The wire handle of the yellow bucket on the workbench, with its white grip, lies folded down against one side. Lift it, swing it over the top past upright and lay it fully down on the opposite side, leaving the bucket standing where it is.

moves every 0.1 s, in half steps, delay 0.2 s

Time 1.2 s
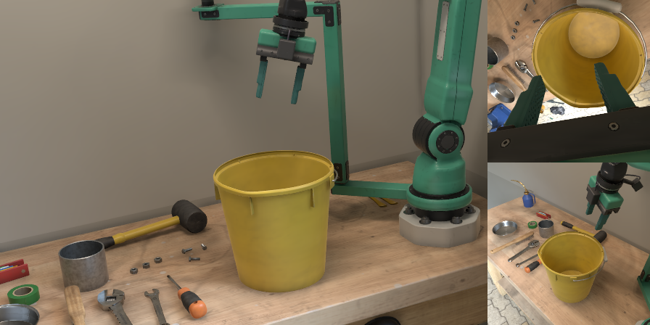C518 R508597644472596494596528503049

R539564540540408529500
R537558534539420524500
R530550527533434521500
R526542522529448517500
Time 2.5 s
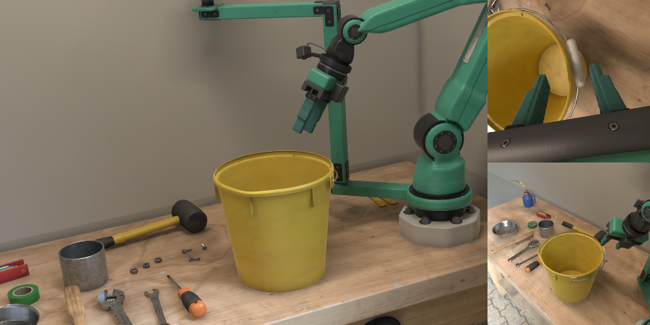C518 R520616655450587496542528586048

R469580487
R469582485500496500500
R472576488500496500500
R478558488
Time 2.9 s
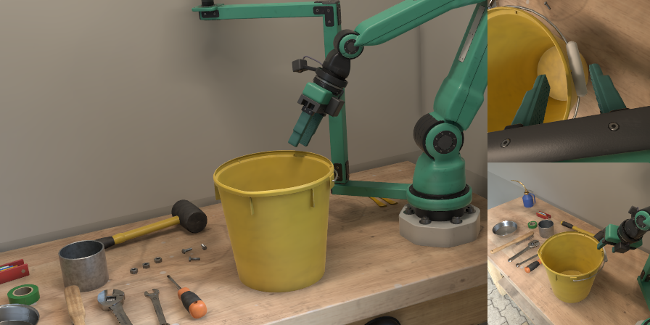C518 R516627653449586495540529587048

R485540489499498501500
R491516490
R493498490
R496474493
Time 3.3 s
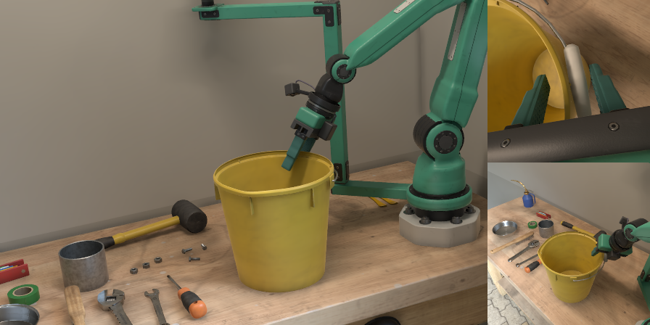C518 R512636651449586494538529588048

R499456496
R499436499
R497424497
R496418490497500500500
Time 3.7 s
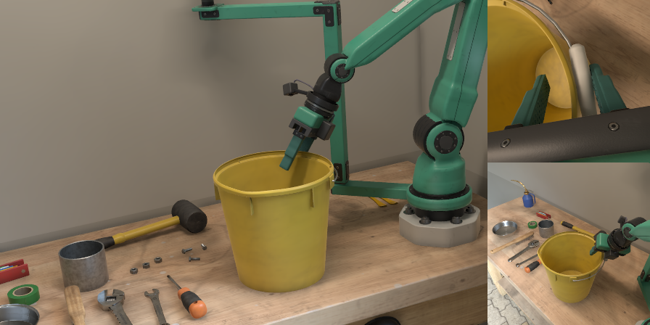C518 R511633650449586493538529588048

R492414480
R488416470496500498500
R486422464494498500500
R483432458493498498500
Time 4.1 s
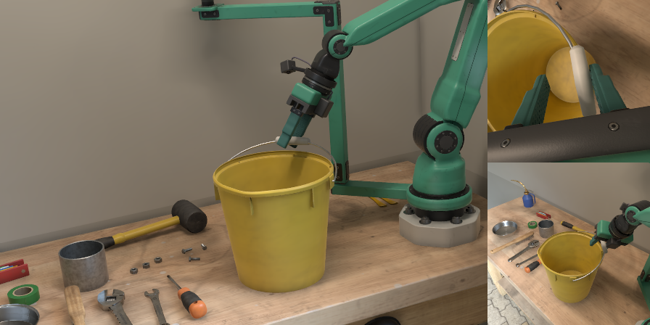C518 R511620649449586493538530587048

R481442455493498498500
R481452453493498498500
R481464453493498498500
R486478464
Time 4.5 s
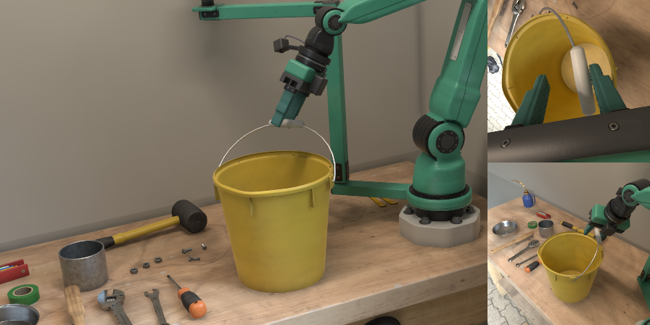C518 R508607642450586489538533586048

hold
hold
R500498497500500500474
hold
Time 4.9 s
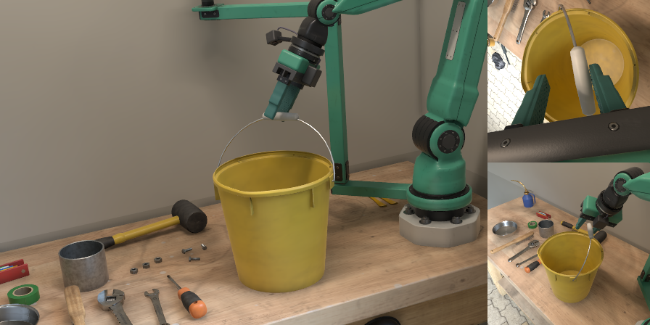C518 R505603637451586486537535586048

hold
hold
hold
hold
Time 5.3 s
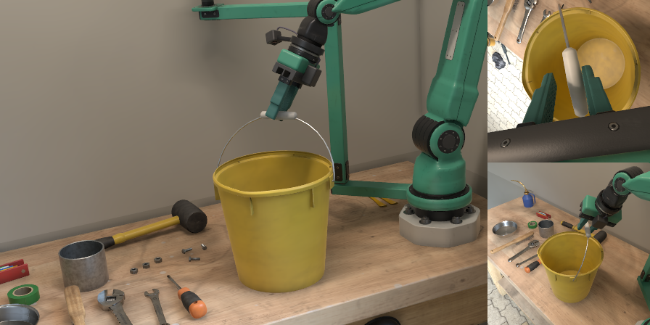C518 R505603637451586486537535586022

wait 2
R494498484500498494500
R488498470502496487500
R482500451505492476500
R480504440507492466500
R479512433512492459500
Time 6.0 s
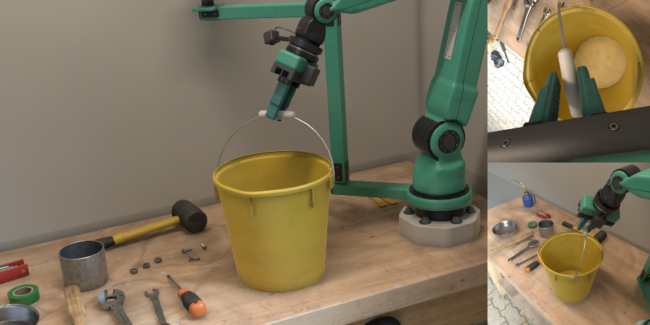C518 R504603634455588486537533587022

R477518428515492454530
R477524428518492451500
R476526427520494451500
R479530433522498453500
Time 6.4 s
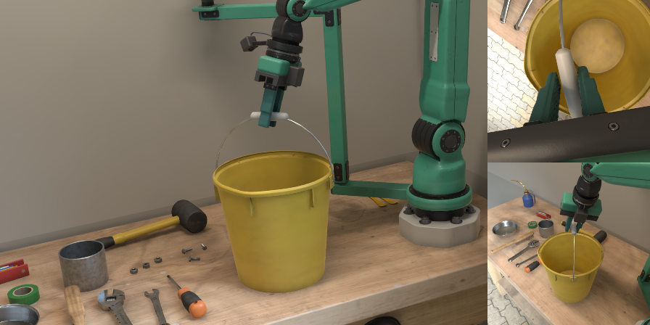C518 R501605623477597490539518590022

R481532438523500454500
R485534448524502456500
R486536456524502459500
R489538464523504463500
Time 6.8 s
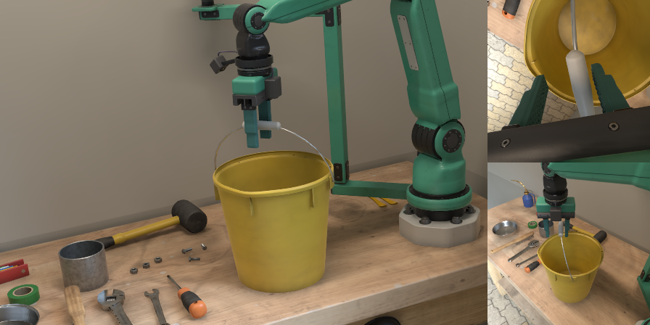C518 R497609612505600502540496592052

R491540470521504467500
R490542474518504472500
R491544476515504478500
R491544478511502485500
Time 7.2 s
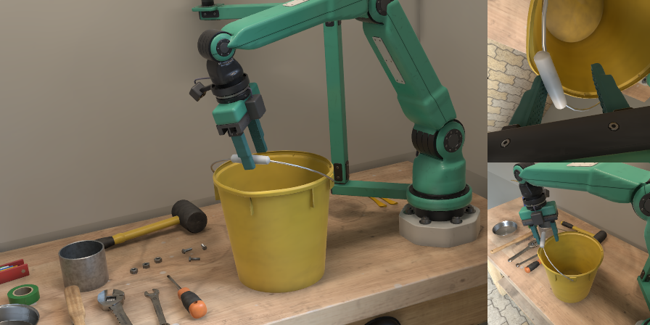C518 R495615606524596514539478589052

R492544483506502492500
R495546488
R497548494501500499500
R499548496
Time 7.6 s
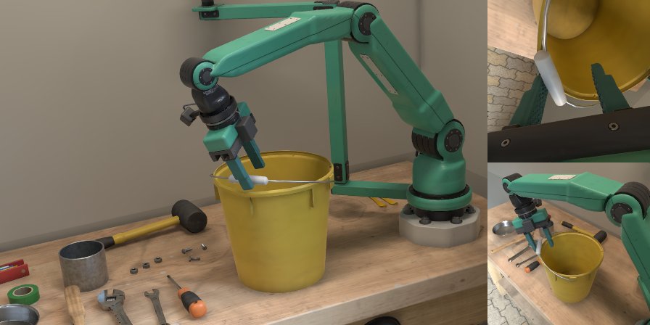C518 R494622603534592520537467587052

R499544499
R497538497
R497532497
R497522497
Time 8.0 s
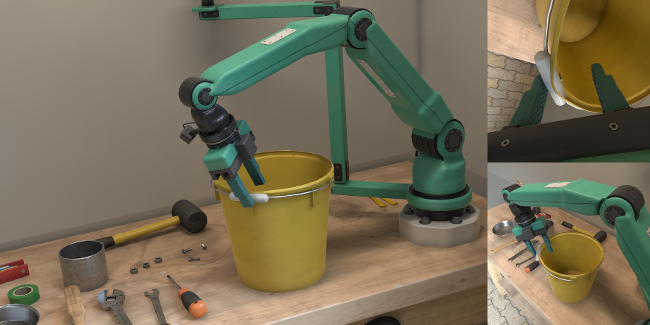C518 R494631602535591521537466586052

hold
hold
hold
hold
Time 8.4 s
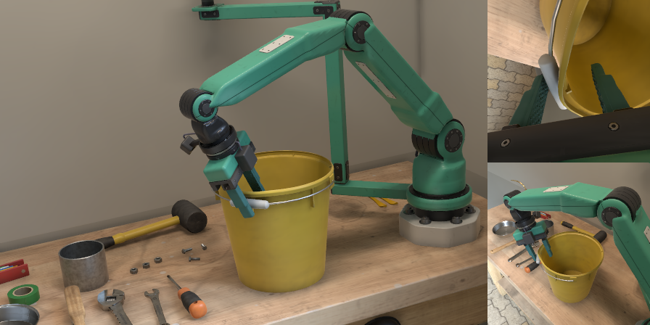C518 R493634601535591521537466586052

R499496493
R496490487
R491472481
R485452481500500500500
R480430478500498500500
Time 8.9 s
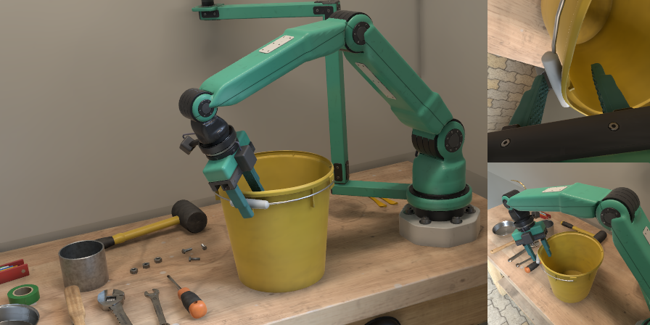C518 R493633600535591521537466586052

R478412476499498501528
R480396481495498507500
R486388488491500514500
R492392494486500521500
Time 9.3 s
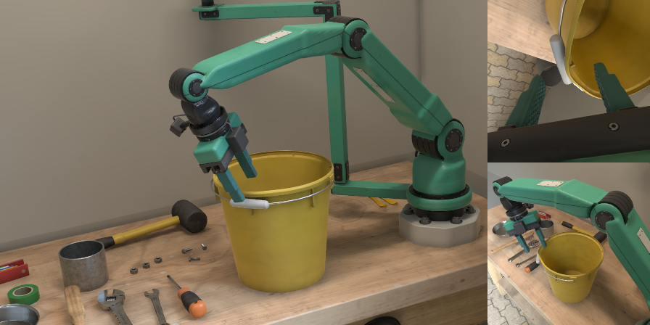C518 R490622596534592521537466587069

R494402497485500525500
R494422497486500521500
R496444498489500515500
R499468499493500510500
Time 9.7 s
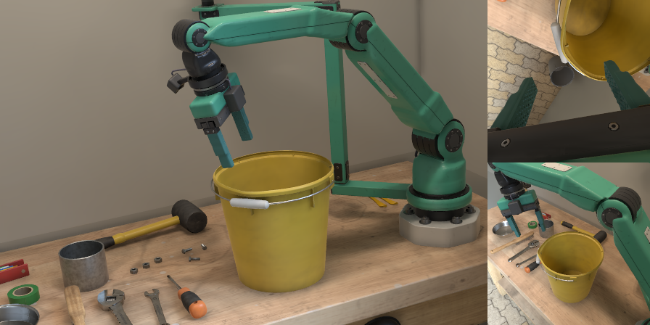C518 R488603595522597514540479589080

R499486499497500506500
R500496500
hold
R500500500
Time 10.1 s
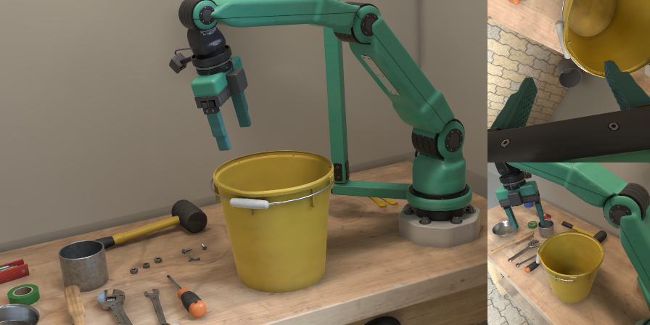C518 R488599595517598511541483590080

hold
hold
hold
hold
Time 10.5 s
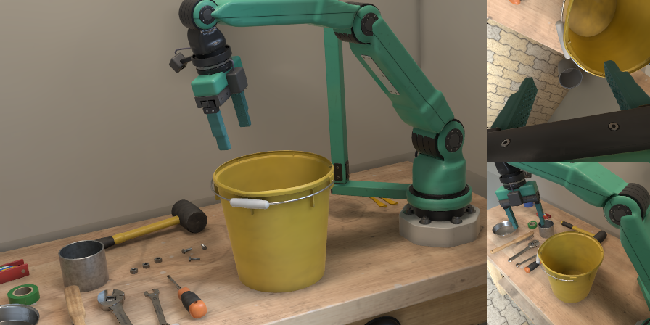C518 R488598595517598511541483590080

hold
hold
hold
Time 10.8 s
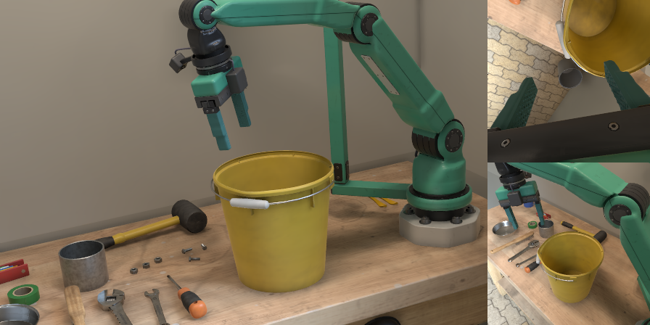C518 R488599595517598511541483590080

hold
hold
hold
hold
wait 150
done
